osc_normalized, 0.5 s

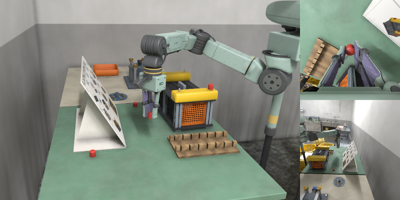R 738 61 137, 1 0 -100, 61 -79 1, 20. Base. Camera 898 1010 549, -15 -92 -35, -99 15 2

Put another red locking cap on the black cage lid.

[-0.339, -0.289, 0.539, 0.000, 0.000, 0.000, 0.99, 0.000, 0.000, 0.000]
